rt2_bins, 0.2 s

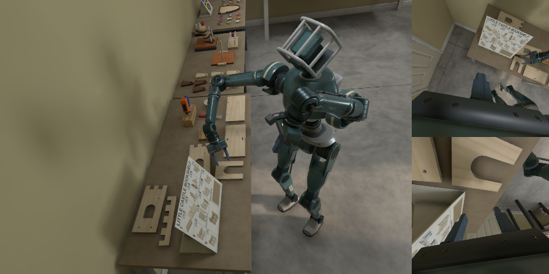R 497 -196 151, 9 49 -87, -96 27 5, 60. L 566 276 652, 33 -22 -92, -56 -83 -1, 0. Base. Camera 1071 741 1386, -35 -65 -68, -78 60 -17

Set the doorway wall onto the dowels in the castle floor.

0 128 128 128 128 128 128 116 128 128 128 128 128 128 255 143 137 135
